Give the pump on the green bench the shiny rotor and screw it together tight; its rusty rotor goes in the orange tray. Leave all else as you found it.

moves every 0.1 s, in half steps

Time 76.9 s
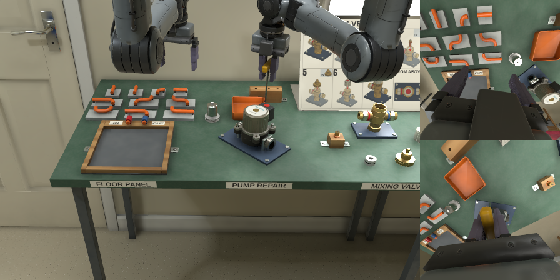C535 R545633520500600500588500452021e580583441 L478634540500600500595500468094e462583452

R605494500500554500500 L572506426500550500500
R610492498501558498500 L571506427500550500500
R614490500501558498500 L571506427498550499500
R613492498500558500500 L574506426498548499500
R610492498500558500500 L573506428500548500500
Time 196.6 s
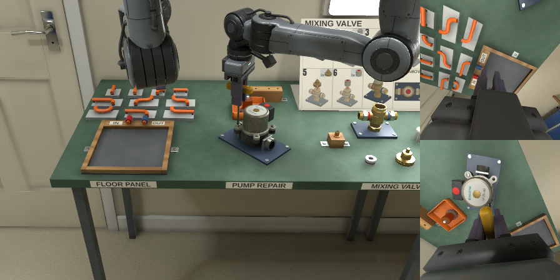C535 R520642500501600499446500416021e592583446 L465638516500600500519500402016e472580430

R500500500500610500500
R500500500500610500500
R500500500500610500500
R500500500500610500500
R500500500500610500500e489502521
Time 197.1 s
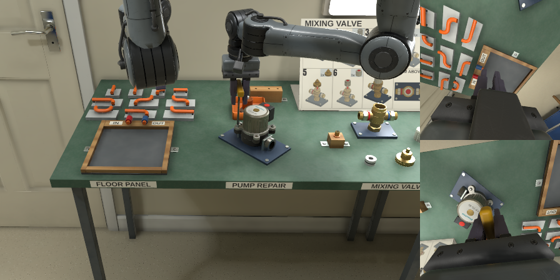C535 R520642500500600499400500505021e591583450 L465638516500600500519500402016e472580430

R500500500500610500500
R500500500500610500500
R500500500499610502500
R500500500500608500500
R500500500500610500500e493500508
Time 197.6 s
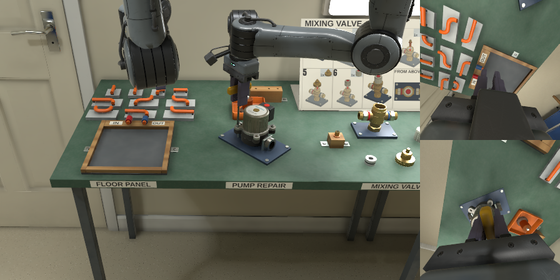C535 R520642500499600499454500589021e588583455 L465638516500600500519500402016e472580430

R500500500500610500500e499500493
R501500498502610501500e502500492
R501500498500610500500e502502501
R500500500500610500500e500502504
R500500500498610499500e500500504
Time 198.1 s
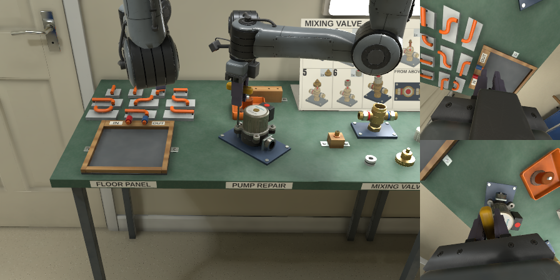C535 R520642500499600501555500584021e588583455 L465638516500600500519500402016e472580430

R500500500498608499500e502500505
R498500499500592500500
R498500499500570500500e500502509
R500494500
R501490498499494502500
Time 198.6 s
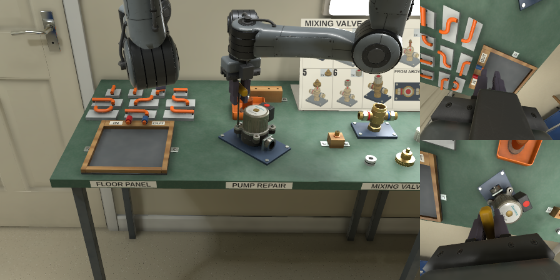C535 R520641500499600501593500538021e588583457 L465638516500600500519500402016e472580430

R501492498500462500500
R500496500500436500500
R499498502500412500500
R500500500502398501500
R500500500502392501500
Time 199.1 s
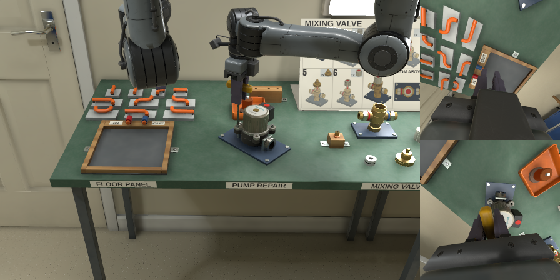C535 R520640500499600501542500591021e591583453 L465638516500600500519500402016e472580430

R500500500500390500500
R500500500500388500500
R500500500500388500500
R500500500500390500500
R501500503499390502500
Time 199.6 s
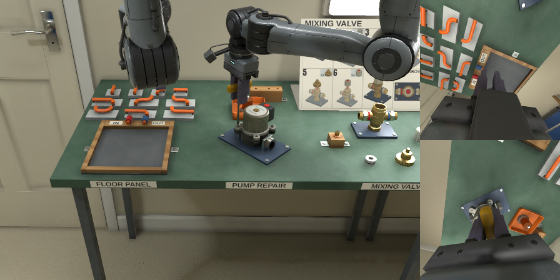C535 R520640500499600499441500581021e592583448 L465638516500600500519500402016e472580430

R500500500499390502500
R500500500500390500500
R500498500500388500500
R499498502500388500500
R500500500500390500500
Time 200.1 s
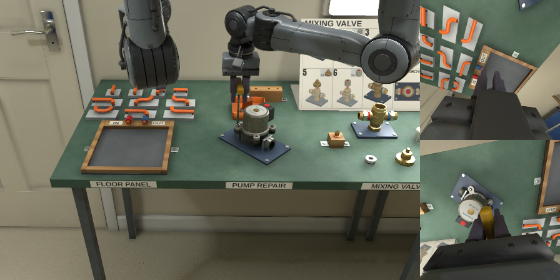C535 R520640500500600499401500487021e591583444 L465638516500600500519500402016e472580430

R500500500500390500500
R500500500500390500500
R500500500500388500500
R500500500500388500500
R500500500500390500500
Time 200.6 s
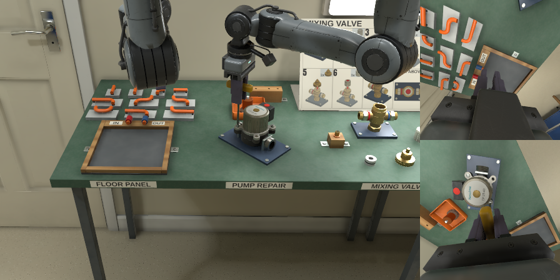C535 R520640500501600499463500407021e588583443 L465638516500600500519500402016e472580430

R500500500500390500500
R498500499500388500500
R498500499500388500500
R500500500500390500500
R500500500500390500500
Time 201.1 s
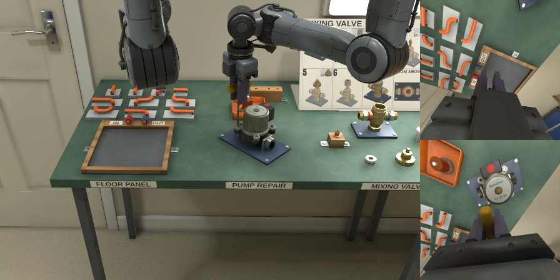C535 R520640500501600501563500422021e584583444 L465638516500600500519500402016e472580430

R500498500500390500500
R500498500500388500500
R500500500500388500500e485500506
R500500500500390500500e498500504
R502500501500390500500e502500501
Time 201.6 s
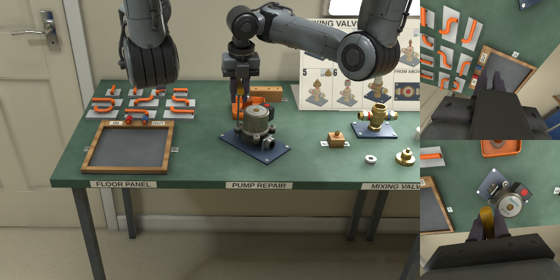C535 R520640500500600501599500517021e580583444 L465638516500600500519500402016e472580430

R500500500500388500500e500502500
R500500500500388500500e498502499
R500500500500388500500e497500496
R500500500500392500500
R500500500500408500500e487500500
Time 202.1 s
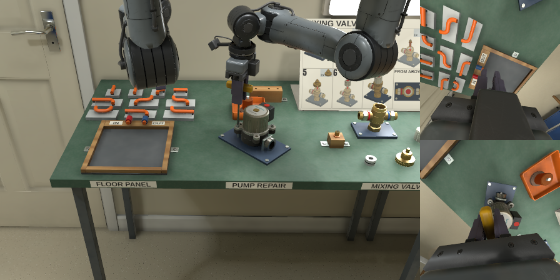C535 R520640500499600500536500593021e578583444 L465638516500600500519500402016e472580430

R500498500500428500500
R501500498500460500500e499500497
R500500500
R502500501500498500500
hold
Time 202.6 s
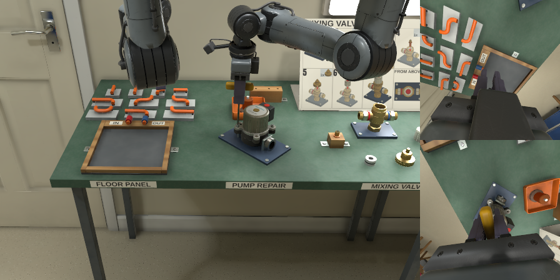C535 R520640500498600500511500599021e577583444 L465638516500600500519500402016e472580430

hold
R500502500
R500504500
R500506500
R500508500
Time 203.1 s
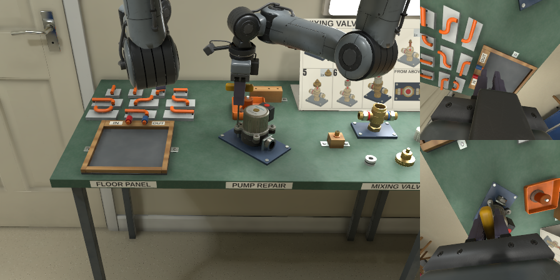C535 R520641500499600500511500599021e578583445 L465638516500600500519500402016e472580430

R500506500
hold
hold
R500502500500530500500
R500502500500564500500
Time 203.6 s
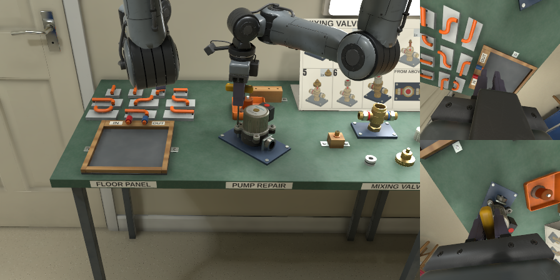C535 R520642500499600500526500596021e580583445 L465638516500600500519500402016e472580430

R500502500500588500500
R500500500500604500500
R501500498500612500500
R500502500500612500500
R498502499500612500500
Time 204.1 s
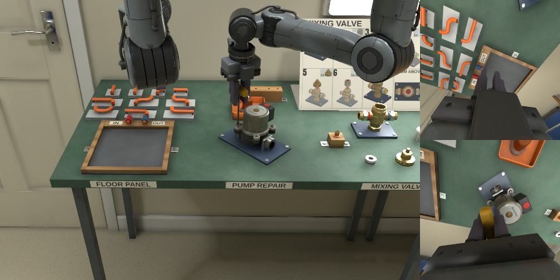C535 R520642500499600501595500530021e587583444 L465638516500600500519500402016e472580430

R498502499500612500500
R500500500500612500500
R500500500499612502500
R500500500500612500500
R498500499500610500500
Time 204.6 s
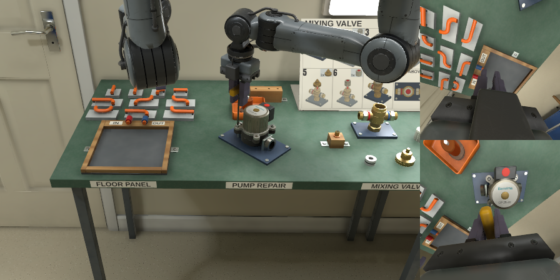C535 R520642500501600501572500431021e591583445 L465638516500600500519500402016e472580430

R500500500500610500500
R500502500499612502500
R500500500499612502500
R498500499500610500500
R498500499500610500500
